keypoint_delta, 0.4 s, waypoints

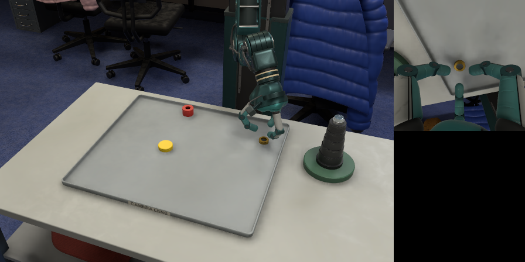R 180 715 944, 0 100 1, -38 -1 93, 40, tips 0 -28 137, 25 14 137, -24 14 137. Base. Camera 755, -1 60 80, 100 1 0

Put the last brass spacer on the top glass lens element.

R500510499498500502502500494t500501499i497499500m502499499 B500500500
